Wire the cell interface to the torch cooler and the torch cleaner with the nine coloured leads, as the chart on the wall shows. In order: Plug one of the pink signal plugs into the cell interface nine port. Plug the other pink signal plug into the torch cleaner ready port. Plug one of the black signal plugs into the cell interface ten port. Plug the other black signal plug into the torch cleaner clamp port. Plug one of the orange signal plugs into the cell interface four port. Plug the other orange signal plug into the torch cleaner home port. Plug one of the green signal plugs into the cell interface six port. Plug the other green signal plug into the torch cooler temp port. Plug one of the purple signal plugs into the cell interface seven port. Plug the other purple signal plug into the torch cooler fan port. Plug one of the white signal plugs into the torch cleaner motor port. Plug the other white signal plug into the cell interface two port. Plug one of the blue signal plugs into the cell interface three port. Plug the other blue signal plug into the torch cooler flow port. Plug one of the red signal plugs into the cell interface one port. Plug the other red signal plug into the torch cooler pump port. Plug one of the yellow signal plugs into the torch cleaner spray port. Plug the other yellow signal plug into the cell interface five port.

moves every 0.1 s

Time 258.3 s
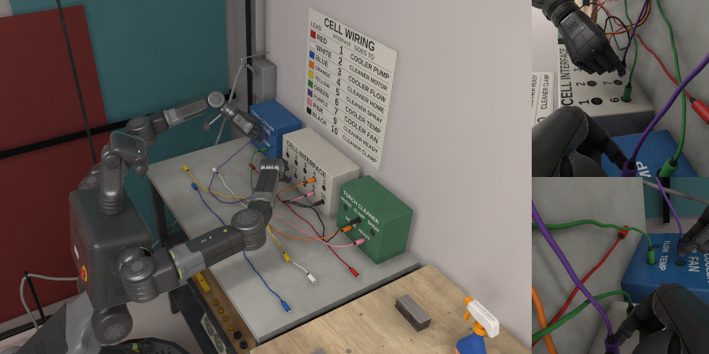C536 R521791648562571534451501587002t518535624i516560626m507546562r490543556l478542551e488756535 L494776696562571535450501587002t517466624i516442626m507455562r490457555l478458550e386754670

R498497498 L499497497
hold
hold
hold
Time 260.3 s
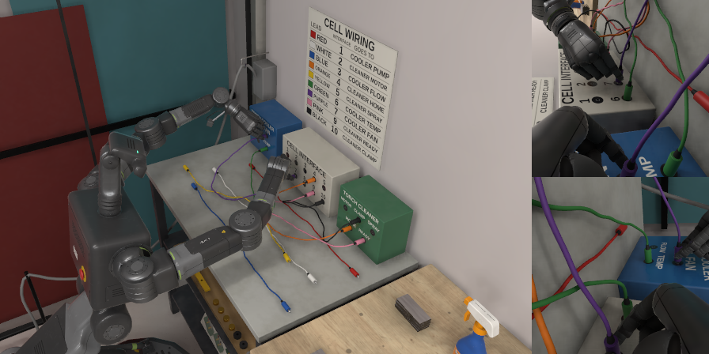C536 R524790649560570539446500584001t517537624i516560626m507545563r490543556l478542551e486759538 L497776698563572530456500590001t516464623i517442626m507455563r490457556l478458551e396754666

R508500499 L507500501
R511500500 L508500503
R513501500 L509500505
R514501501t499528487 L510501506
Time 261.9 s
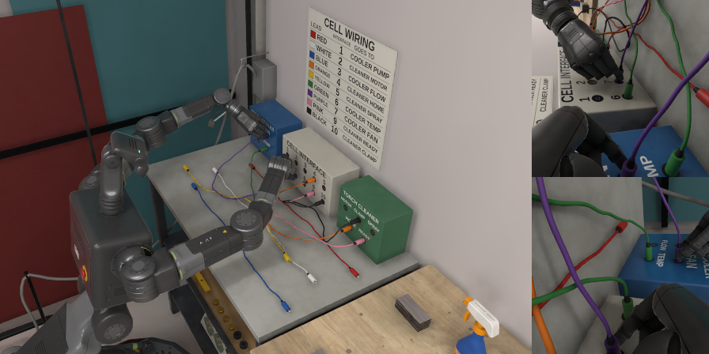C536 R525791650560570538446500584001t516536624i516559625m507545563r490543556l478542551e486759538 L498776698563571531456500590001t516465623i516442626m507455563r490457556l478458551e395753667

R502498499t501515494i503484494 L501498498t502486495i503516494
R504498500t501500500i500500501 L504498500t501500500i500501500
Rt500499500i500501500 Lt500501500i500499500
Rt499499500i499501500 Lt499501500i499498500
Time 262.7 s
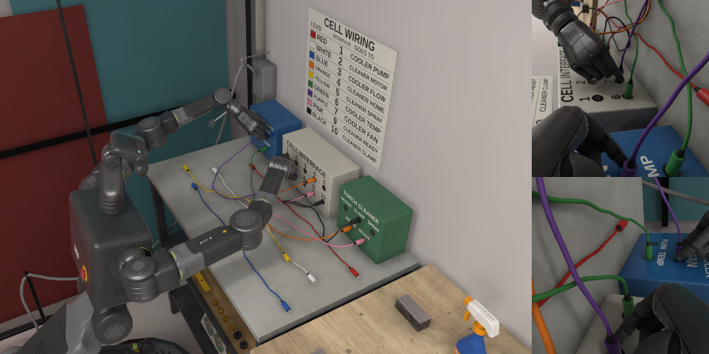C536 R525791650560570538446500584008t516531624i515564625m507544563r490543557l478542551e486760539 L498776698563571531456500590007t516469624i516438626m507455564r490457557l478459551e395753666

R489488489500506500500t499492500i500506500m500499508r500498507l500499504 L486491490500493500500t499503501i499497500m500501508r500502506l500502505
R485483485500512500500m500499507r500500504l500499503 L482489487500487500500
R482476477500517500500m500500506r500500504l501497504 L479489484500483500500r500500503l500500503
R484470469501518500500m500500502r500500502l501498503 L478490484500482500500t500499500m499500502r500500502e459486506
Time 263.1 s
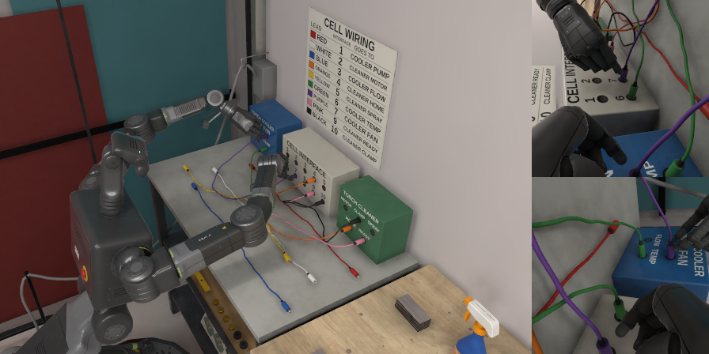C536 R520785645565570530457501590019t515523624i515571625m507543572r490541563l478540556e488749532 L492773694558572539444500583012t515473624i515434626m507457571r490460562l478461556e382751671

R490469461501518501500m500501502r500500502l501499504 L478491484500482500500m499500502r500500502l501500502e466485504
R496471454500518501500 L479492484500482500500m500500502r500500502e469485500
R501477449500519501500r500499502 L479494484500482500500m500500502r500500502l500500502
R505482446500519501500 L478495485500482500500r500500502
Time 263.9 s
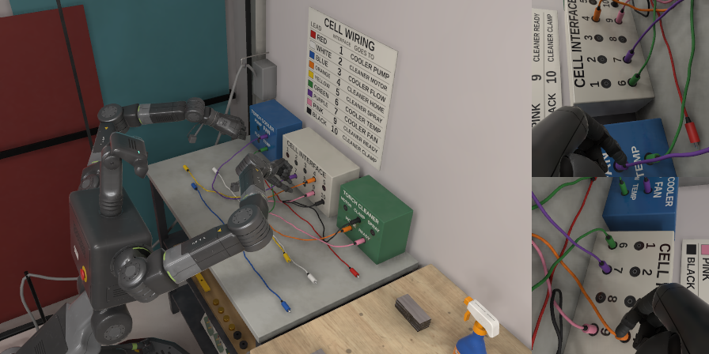C536 R522771607572570498503499600019t515523624i515571625m507544574r490540566l479539560e490729505 L475769685534571562412500548011t515472624i515435626m506457574r490460566l479461559e361742671

R513496444499518501500 L478498486500481500500
R514498444500518501500 L479500486500481500500
R514499444500518501500e499497469 L479503486500482500500e497494498
R514500445500519500500e497496470 L480505486500482500500e500493498
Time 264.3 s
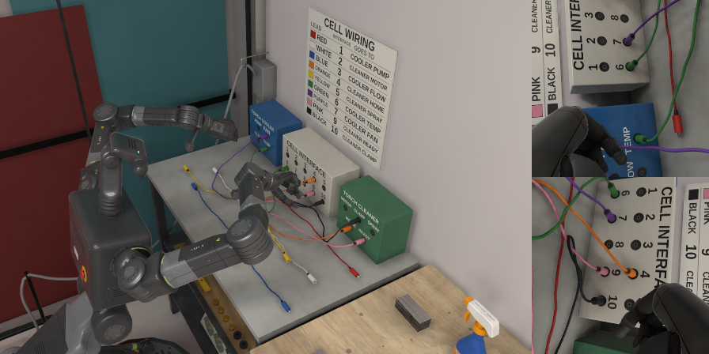C536 R526770585569570482526499596019t515523624i515571625m507544574r490540566l479539560e490728492 L466770681518571568403500525011t515472624i515435626m506457574r490460566l479461559e358741670

R514500445499518500500e497498471 L481508486500482500500
R513502445499518500500e498502471 L483512486500481501500
R513504444499518501500e497503471 L486516487500481501500
R512507444500518501500e497505470 L489518488500481500500
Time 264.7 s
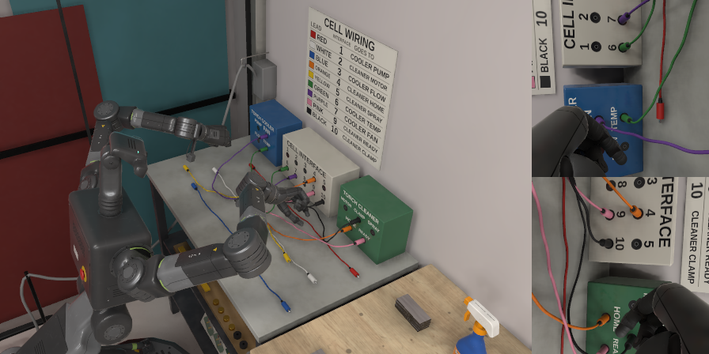C536 R531771564563570466548500588019t515523624i515571625m507544574r490540566l479539560e489728480 L458774676501571571400500501011t515472624i515435626m506457574r490460566l479461559e360738670

R510512445500518500500e497507473 L491521490500482500500
R507518448500518500500 L492521491500482500500
R503528454499518500500 L493523494500482500500
R501537461499518500500 L494525497500481500500
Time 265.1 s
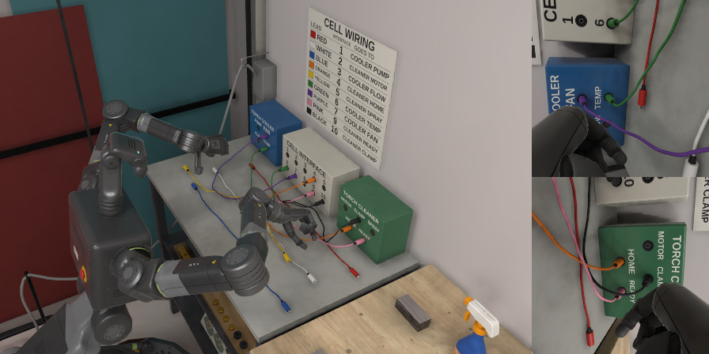C536 R533778543552571453567500574019t515523624i515571625m507544574r490540566l479539560e488732470 L455783673484571569403500477011t515472624i515435626m506457574r490460566l479461559e368737669

R501539472499518500500 L495525500500482501500
R503536481500518500500e508511511 L496524502501482501500
R503528489500516500500 L497521503501485500500
R502519494500512500500 L497517503500488500500
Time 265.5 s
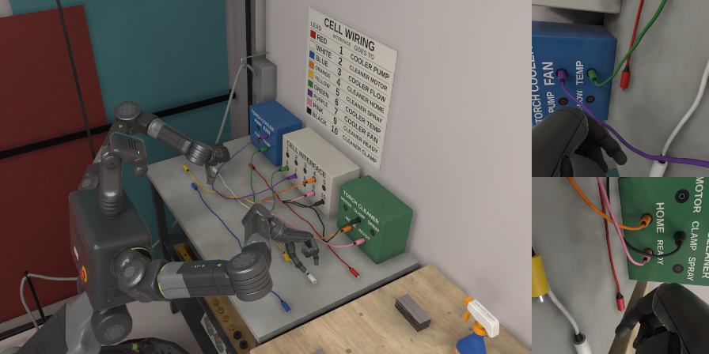C536 R534792535540571442582500557019t515523624i515571625m507544574r490540566l479539560e490736472 L453792673468570564410500456011t515472624i515435626m506457574r490460566l479461559e378739668

R500510497500507500500 L498510502500493500500
hold
L499500499500499500500
hold
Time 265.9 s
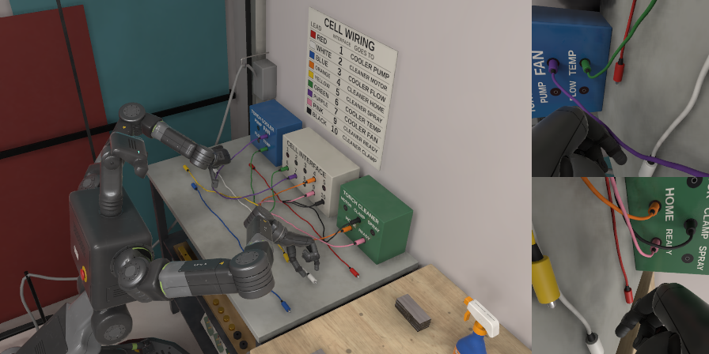C536 R534795534536571439586500551019t515523624i515571625m507544574r490540566l479539560e491738474 L452795674464571561414500450011t515472624i515435626m506457574r490460566l479461559e380740668

hold
R500499500
hold
L499499501
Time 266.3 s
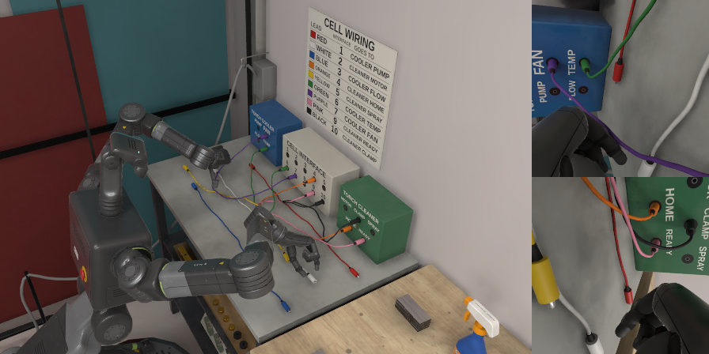C536 R534795534536571439586500551019t515523624i515571625m507544574r490540566l479539560e491738474 L452795674464571561414500450011t515472624i515435626m506457574r490460566l479461559e381740668

hold
hold
hold
R501507498t500502500i500498500 L501505500
R502515498500501500500t500504500i500496500 L501511501e505501499
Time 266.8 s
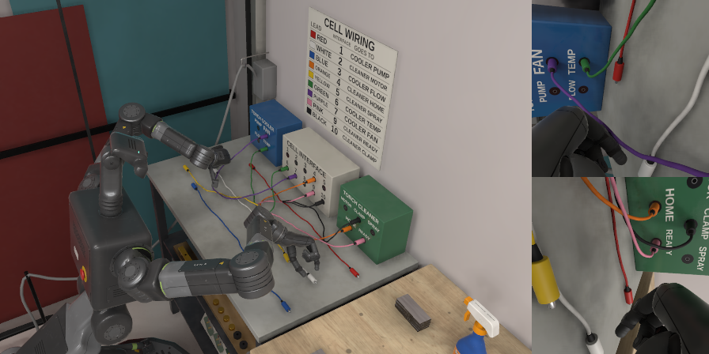C536 R534795534536571440586500551019t515523624i515570625m507544574r490540566l479539560e492738474 L452795674464571561414500450011t515472624i515435626m506457574r490460566l479461559e381740668

R503520497i500496500 L501516501
R502516498t500504500i500496500 L500515501
R501508499i500496500 L499511500
Rt499503500i500496500 L498506500
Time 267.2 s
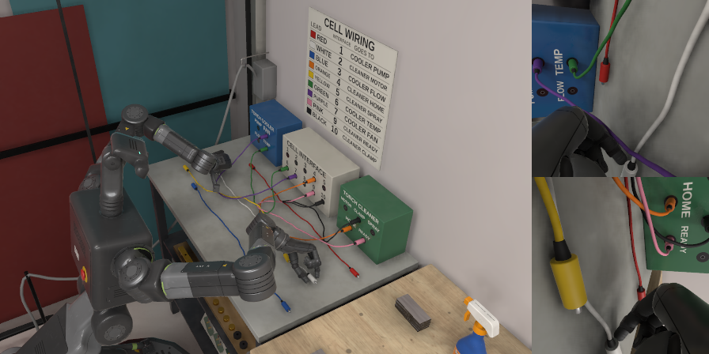C536 R536802533536571439586500551012t515528624i515566625m507544574r490540566l479539560e493741475 L453801675464571561414500450011t515472624i515435626m506457574r490460566l479461559e382741668

Rt500503500i500495500
R499501499t501504500i501494500
Ri501494500
Rt500503500i501493499
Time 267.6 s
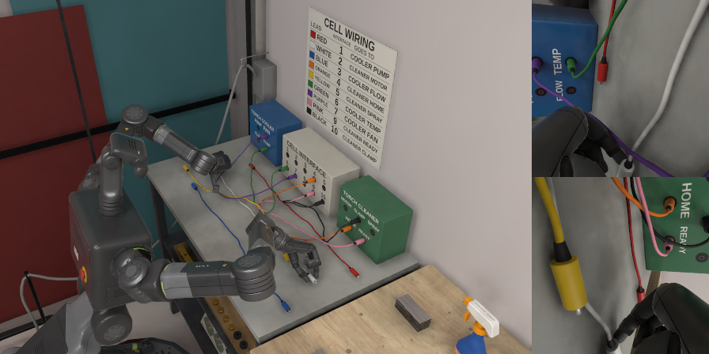C536 R536802533536571439586499551008t515531624i515564626m507544574r490540566l479539560e493741475 L453802675464571561414500450011t514472624i515434626m506457574r490460566l479461559e382742668

Rt500503500i501491499
Rt500503500i501491499
R498502498499501501500t500504500i501492499 L499501501t501496500i501505499
R498503498t500502499i501493498 L499501501500499500500i501506500
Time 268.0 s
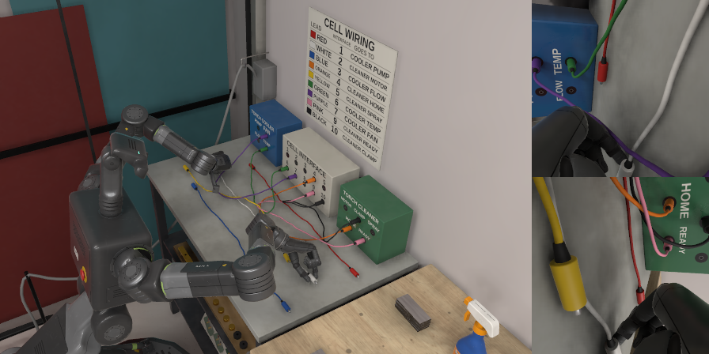C536 R536801533536571439586499551004t515533624i515561627m507544574r490540566l479539560e493741475 L453802675464571561414500450011t514472624i515435626m506457574r490460566l479461559e382742668

R498504498t501513495i503482493m500500498r500500498l500501498 Lt501495500
Rt503524490i506471487m500500497r500500497l500500497 Lt501495500i501506500
Rt504528488i507466483l501500497 L498502500i501508499
Rm500500497r500500497l501500497 Lt500496500i501508499
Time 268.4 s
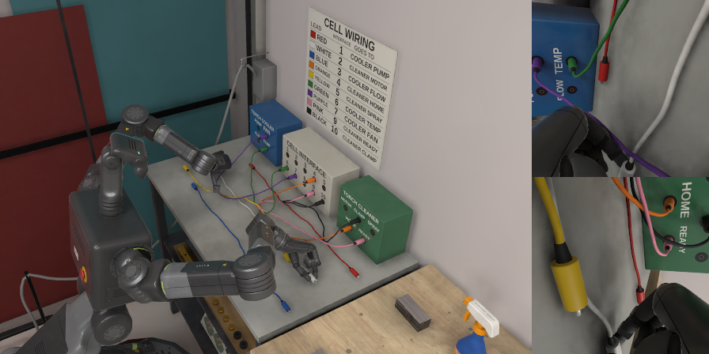C536 R536802533536570439587499550001t515536623i515560626m507544572r490540563l479539557e493741476 L453802675464571561414501449004t515467624i515438626m506457574r490460566l479461559e382742668

Rm500500497r500500497 Lt500499500i501507499
Rt503526488m500500497l500500498 Lt502486495i503517494m500500499r500500498l500500499
Rm500500497r500500497l500500498 Lt503475490i505529488m500500497r500500497l501500497
Lt504468486i507535483
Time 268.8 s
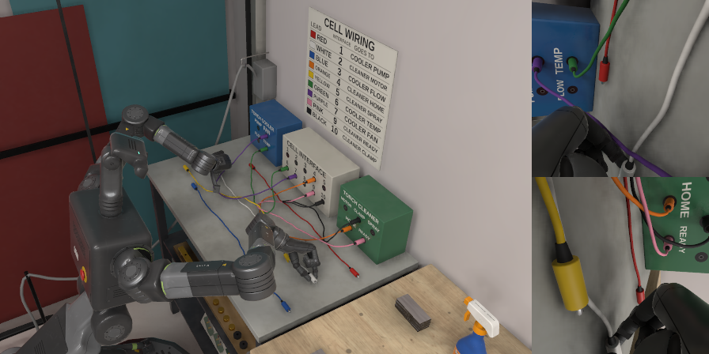C536 R536802533536570439587499550000t515537623i515560626m507544568r491540560l479539554e493741476 L453802675464570561414501449001t515464624i515440626m506457573r490460565l479461558e382742668

R498502498m500500497r500501497l500501498e499496501 L498500499t504470486m500500497r500500497l501499497
R498496498e498494500 L498494499m500500497r500500497l501500497
R499488498500498502500m500500497 L499485499499502501500m500500497l500500498
R499476500500491501500t503525489m500500497r499501498l500501499 L502471498500509500500t504471487i507533484m500500497r500500497l500500498
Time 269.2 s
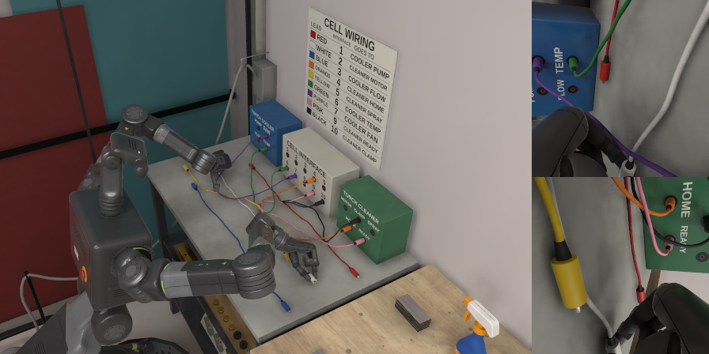C536 R536801533536570439586501551001t515536623i516559626m507544565r491541558l479540552e492740475 L453800675464571561414500449000t515464624i516441626m506456569r490460561l479461555e382741668

R500468502500485500500t502518493i505475489 L506462496500516500500t503478492i505526489m500500497l500500498
R500466504500481500500t501511497i503483494m500501498l500501499 L509458495500520500500t501486495i503518493m500500497r500500497l500499498
R502466505500480500500r500501499l500501499 L513459495500521500500t501485495i503519493m500500497r500499497l500499498
R503468507500479500500r500502499 L518463494500521500500t502482494i504521492m500500497e485489498
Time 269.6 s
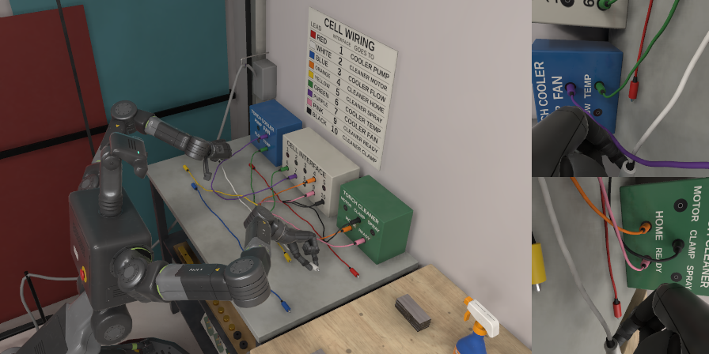C536 R536788535548570448573501568003t515534624i516558626m507545562r490542556l478541551e488737466 L457786674479571568404500471001t515465624i516441626m506456566r491460558l479460552e373737669

R505469509500479500500t502518494i503481493e490496481 L523467492500521500500t501484495i503519493l500499499
R506472512500480500500t502516495i503484494e491494485 L527473487499521500500t502480493i504522491m500499498r499499499l500499499
R506474516501480501500t502518493i503482492 L530479483499521499500t503477491i504525489
R506479521501480501500t502521492i504478491 L532485481500521499500t503474490i505528488r499499499
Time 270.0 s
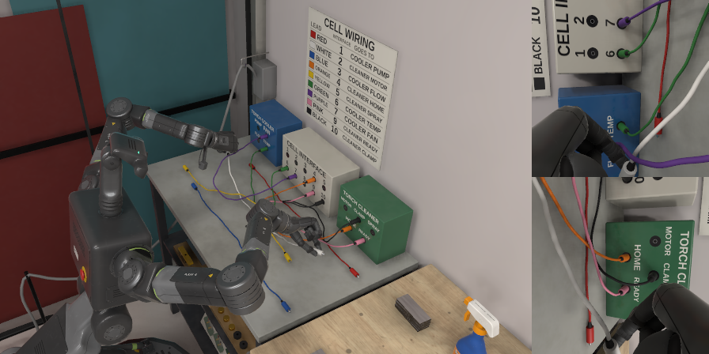C536 R539778540560570462552501585003t515534624i516558626m507545562r490543555l478542551e485735460 L467775669498571570400500498002t515465625i516442626m506455563r490458556l478459551e372734668

R506483524500479500500t503524490i505475489 L533490480500521499500t503471488i505530486r500498499
R506488527500479500500t503527489i505473487 L533494479500520500500t504468485i507533483
R506492528501480500500t504529487i506470485 L533497479500520500500
R506496529501480500500 L533499478500521500500e516500497
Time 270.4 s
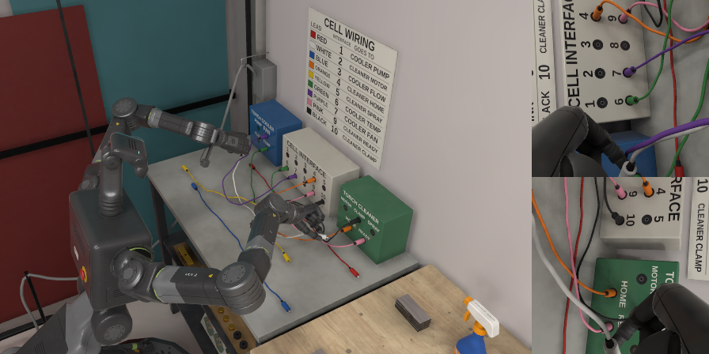C536 R542773551568571480527501596002t515534624i516558626m507545562r490543555l478542551e486735461 L481772662517571569403499524001t515465624i516442626m506455563r490457556l478459551e378734667

R505500529500480500500t504530486i506470484 L533500478500521499500e516501497
R506501529500479500500 L533501479500521499500e518501496
R506501529501479500500 L534501479499521499500
R507502529501479500500 L534501480499521499500
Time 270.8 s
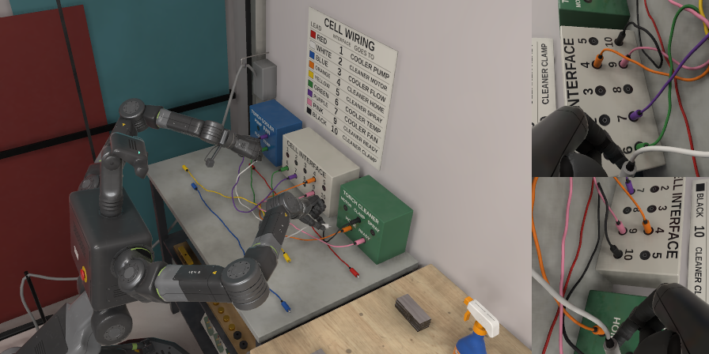C536 R545773563571571498501501600002t515535624i516558626m507545562r490543555l478542551e488736465 L495773653535571561413500550001t515465624i516442626m506455563r490457556l478459551e385734665

R508503528501480500500 L535502481500521500500
R511503528500480500500 L535503484500521500500
R515504525500480499500e511514522 L536504488500521499500
R519504523500479499500 L535505497500521499500
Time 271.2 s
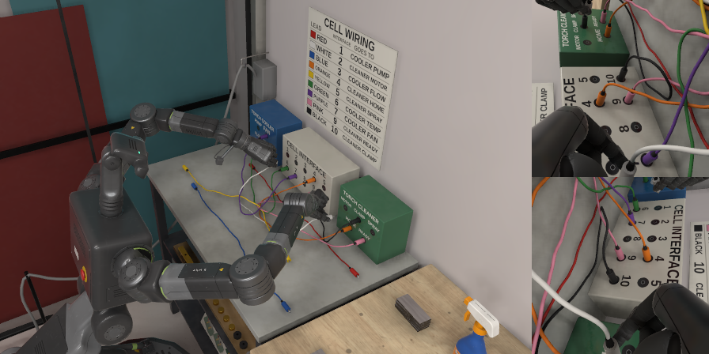C536 R550775574568571517475501597002t515535624i516558626m507545562r490543555l478542551e492741473 L509774646550571549430500571001t515465624i516442626m506455563r490457556l478459551e395738663

R521504519501480499500 L533505504500520499500
R519504514501483500500 L525504508500517499500
R514502509501487500500 L516503507500514499500
R506500504500492499500t503528487i506470485 L506500505
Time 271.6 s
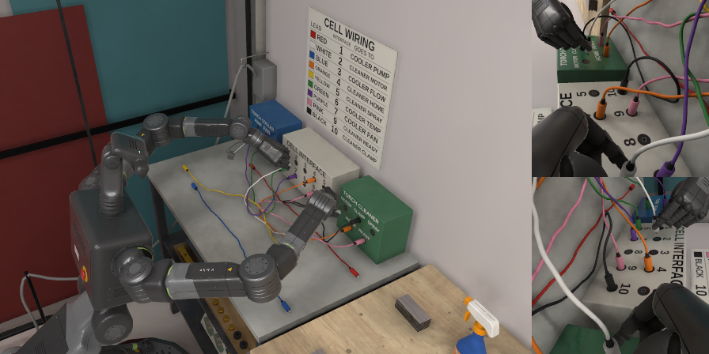C536 R558777580563571532454500589002t515535624i516558626m507545562r490543555l478542551e496749482 L520777647560571536448500585001t515465624i516442626m506455563r490457556l478459551e404747661

Rt502521492i504478490 Lt504469486
R498498500t501513496i502485495 Lt503477491i505525489l500499500
Lt502484495i503518494m500499499
hold
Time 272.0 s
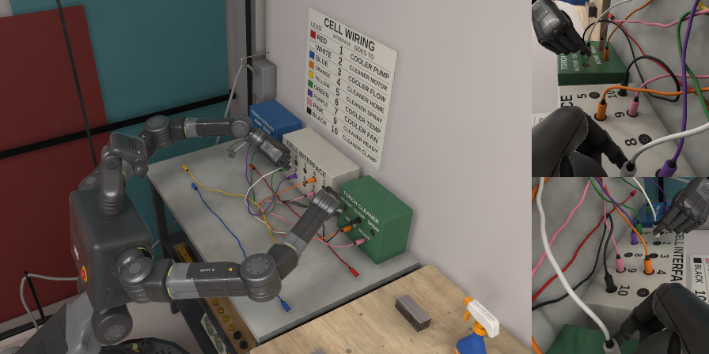C536 R558776581562570534451501587003t515534624i516558626m507545562r490543555l478542551e497750483 L521776648562571535450500587002t515465625i516442626m507455563r490457556l478458551e404749661

hold
Li503518493
L499498499
hold
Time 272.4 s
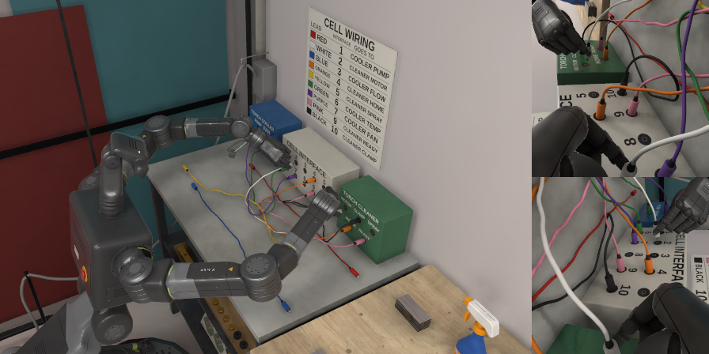C536 R558777581562570534452501587003t515533624i516558626m507545562r490543555l478542551e497750483 L521777648561571535450500587003t514466625i516442626m507454562r490457556l478458551e404749661

hold
hold
hold
R503496503499500502500 L503498501499498502500
R506494506499499503500 L506498502498497504500
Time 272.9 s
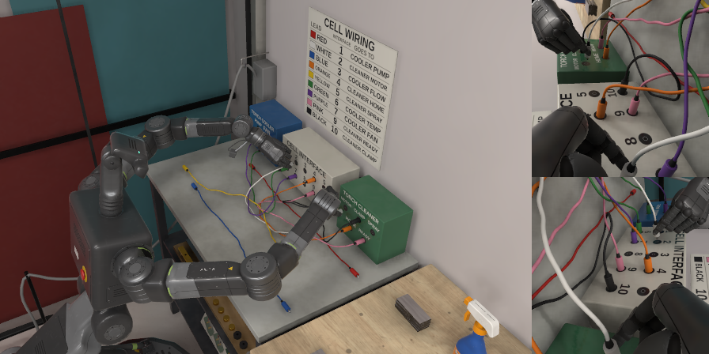C536 R559776581561571533452501587003t515533624i516558626m507545562r490543555l478542551e497750483 L522776648560572535449500586003t514466625i516442626m507454562r490456556l478458551e405748660

R507495507499499502500t502515495i502486495 L507498503498497504500
R505498505 L506499503
R504498503 L504498503
R505498501t501516495i503484494 L503498504t502480493i503518493m500501501
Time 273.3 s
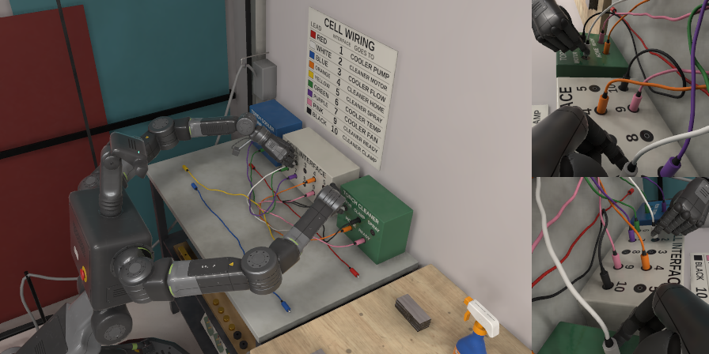C536 R561775583560573534451501587003t516534624i516558626m507545562r490543555l478542551e497750489 L524776649557574535448500585003t515466625i516442626m507454562r490456556l478458551e409748658

R506500501t501519493i503481492 L504499505t502477492i504521492
R506500501t501522491i504478490 L504500505t502474490i504524490
R505500501t502525490i505475489 Lt502472488i504527487
Rt502527488i506473487 L503501502t503469486i501530485
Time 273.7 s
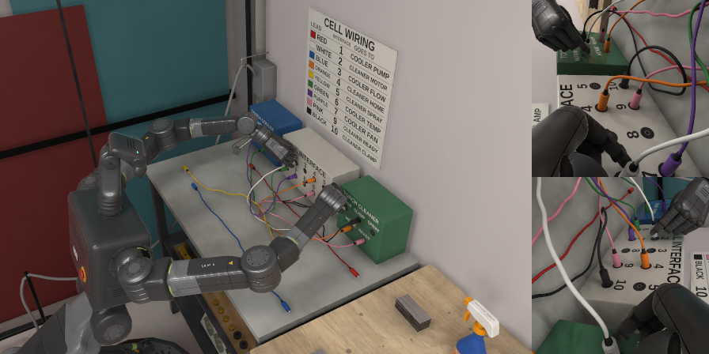C536 R561775583560573534450501587002t517534624i517558626m507545562r490543555l478542551e497750490 L524776650557574535448500585001t515465625i519442627m507455563r490456556l478458551e410749657

Rt501530487i505470485 Lt504467485i503532483
L502500503
Rt501529487
R504500500
R505500499 L503499504
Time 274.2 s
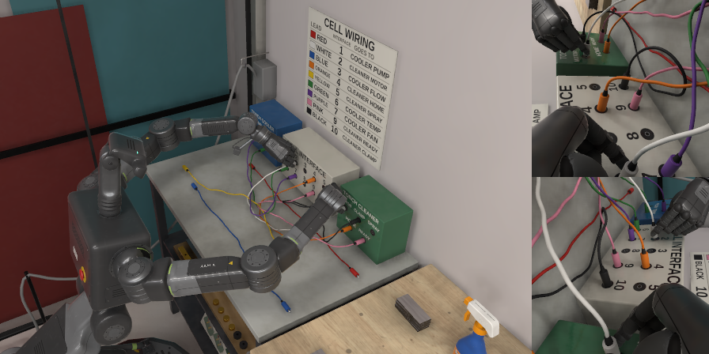C536 R561775584560573534450501587002t517535624i516558626m507545562r490543555l478542551e497750491 L524776649557574535448500585001t516465625i516442626m507455563r490456556l478458551e410749657

R507500500 L504499505
R510501501 L506499506
R512501502 L507500508
R513501502 L508501509
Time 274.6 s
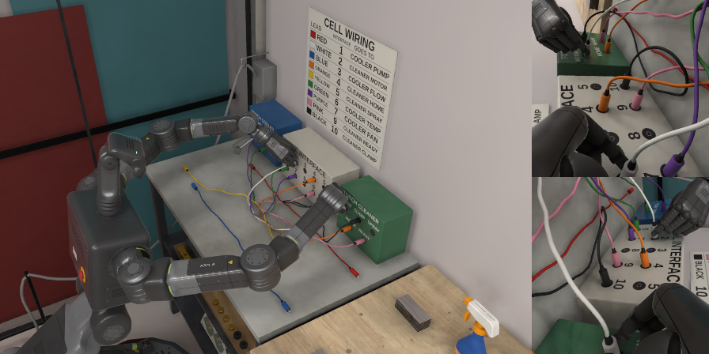C536 R562775584560573534450501587001t517535624i516558626m507545562r490543555l478542551e498751493 L525776649557575535448500585001t517465625i516442626m507455563r490456556l478458551e412749656

R512502501 L507501510
Rt501528487i506469484 L504501509
R510501500 L504501508
R509501502 L505501506
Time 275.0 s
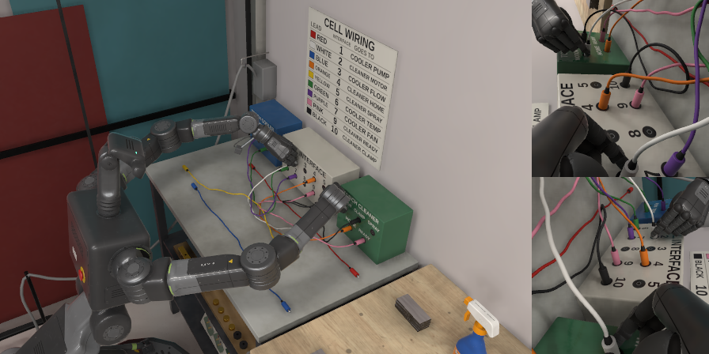C536 R563775584559573534450500586001t518535624i516558626m507545562r490543555l478542551e498751494 L526776650557575534448500586001t517465625i516442626m507455563r490456556l478458551e412750655

R506501501 L504500504t501467485
R501501500 L500500501e496495502
R498500498 L497500499
R496500498 L496500497
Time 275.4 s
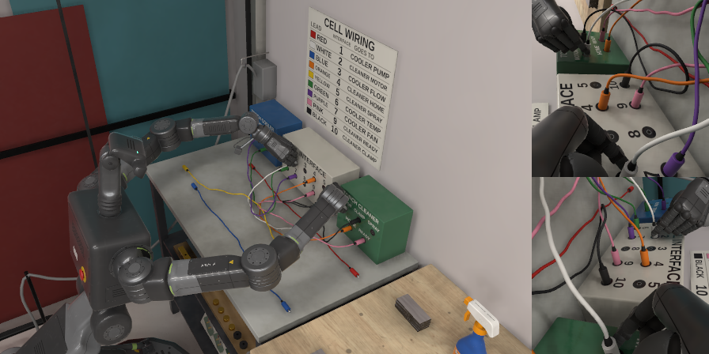C536 R563775584560573534450501587002t517535624i516557626m507545562r490543555l478542551e498751492 L525776650557574535448500585001t516466625i516443626m507455563r490456556l478458551e411748656

R495500498e500497494 L496499497
Re500497497
hold
L497498498
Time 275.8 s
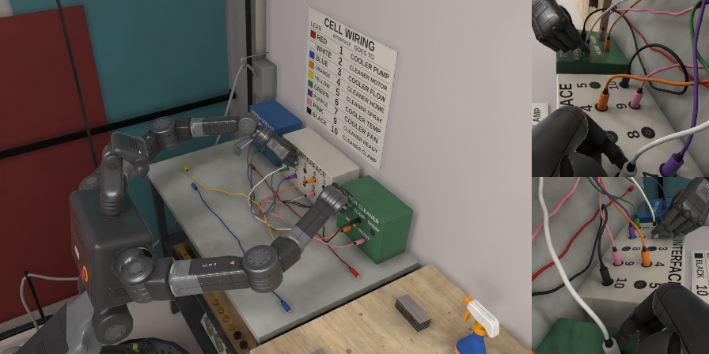C536 R562776584560572533451501587002t516535624i516557626m507545562r490543555l478542551e497750490 L525776650557574535447500585001t515465625i516442626m507455563r490456556l478458551e410748657

hold
Rt503522491i505476489 Lt503474490i505525489
R500498500t501508498i501492498 L500498500t501491497i502509497
R502498502t500499500i500501500 L502498501t500501500i500499500
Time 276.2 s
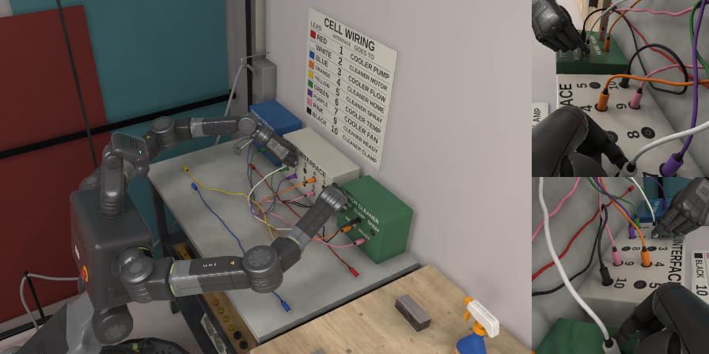C536 R562776584560572533451501587002t516534624i516558626m507545562r490543555l478542551e497749490 L525776650557574535447500585002t514466625i516442626m507455563r490456556l478458551e410748657

Rt500499500i500501500 Lt500501500i500499500
Rt500498500i500502500 Lt499501500i499498500
R500499500i500502500 L500499500t499501500i499498500
R497499499t499495500i499506499m500500502r500499501l500499501 L497499498t499504499i499494499m500500502r500501501l500501501
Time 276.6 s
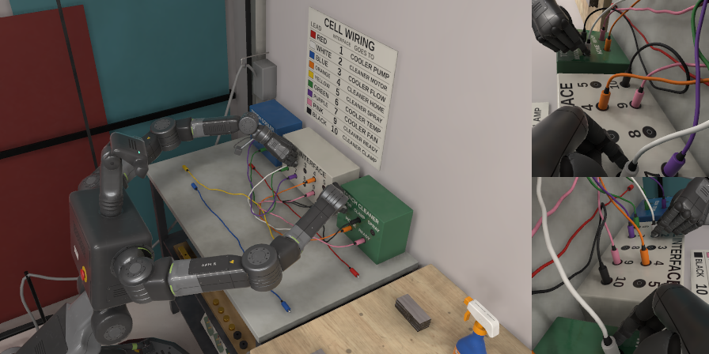C536 R563775584560572533451501587006t516532624i516561626m507545562r490543555l478542551e497750491 L526776650557574535448500585006t515469625i515440626m507455563r490456556l478458551e411748656

R494497496t499490500i499511499m500497504r500499502 L494498496t500510499i499490499m500500504r500501502l501503503
R491495494500501500500i499509499m500499505r500498506l501498505 L490495495500499500500t501510499m500501504r500502506l501503504
R486491490500508500500t499496500i500505500m499499508r500499504l501499504 L485491493500492500500t501506500i500494500m500501507r500501504l500501504
R480489487500515500500r500498507l501498504 L478489491501485500500t500501500m500500504r500502506l500500503e481471504
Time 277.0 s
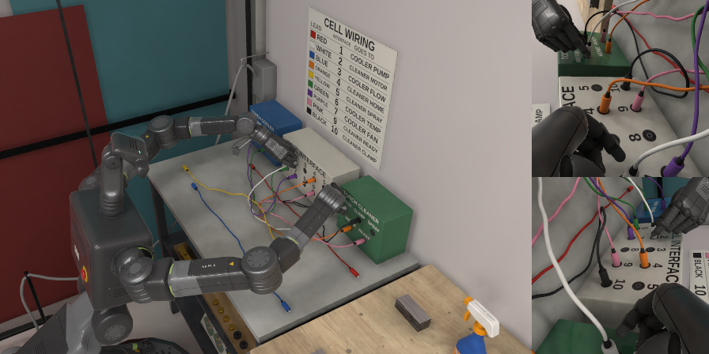C536 R561774582561573531454501589019t515523624i515570625m507544568r490541560l479540555e497748487 L523775648556574537445500583020t515478624i515430625m507456568r490459560l478461555e408746658

R473487477500519500500m500500506r500499505l501498503 L467487489501481500500t500499500m500499504r500501505
R470487469500520500500m500500502l501499503e483469460 L458487490501481499500m500500502l501500502
R470491461500521500500m500500502r500500502e480471458 L452490494500480499500t500499500m500500502
R473493459500521500500 L450494498500480500500m499500502r500500501l500500502
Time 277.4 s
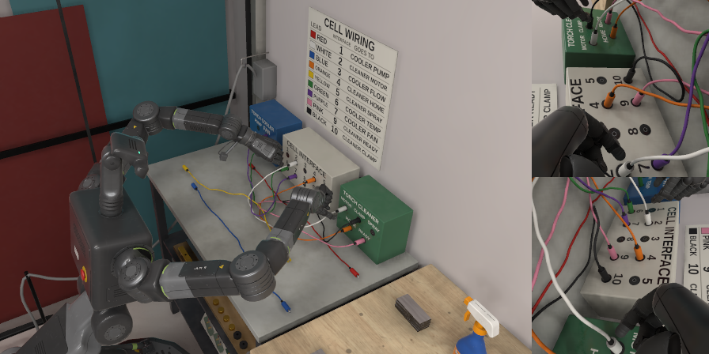C536 R550770571568572515478501597018t515524624i515571625m506543573r490540565l479538558e491737472 L508771646546573551426499567019t515477624i515429626m507456572r490460565l479460557e395733660

R476495457500521500500l500501501 L450495501500479500500l500500502
R477497456500521500500 L451497501500479500500m500500502
R478498455500521500500 L451497502500479500500e471487502
R478497455500521500500l500500501 L450498503500479501500i500501500e474489501
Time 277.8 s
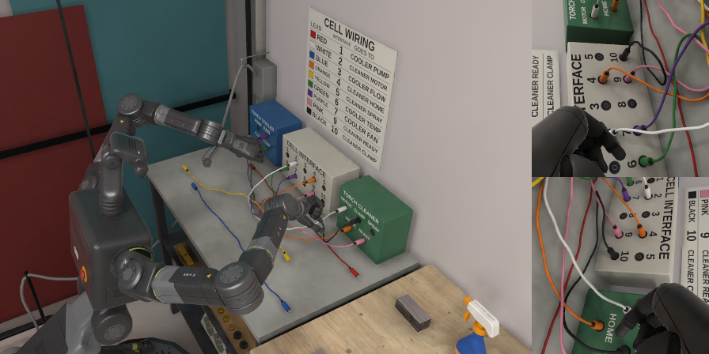C536 R543769556570572499501501600018t515524624i515571625m506543574r490540566l479539559e483734458 L492769647533572561412500548019t515477624i515429626m506456574r490460566l478460559e382727662

R478497455500521500500 L450498504500479501500e477491500
R478498456499521500500 L450499504500480501500e478494500
R478501456499521500500e490512478 L450501503500480500500e479495500
R478503456499521500500 L451503502501479500500e482494499
